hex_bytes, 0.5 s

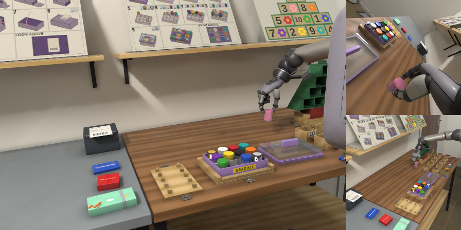R 328 258 945, 0 100 0, -99 0 -13, 15, tips 13 20 105, 13 58 105, 5 37 54, -9 36 48. Base. Camera 367, -2 26 97, 100 7 0

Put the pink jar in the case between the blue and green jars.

C01C157F47F88123CFFF6800800800800800800800800800800800800800800800
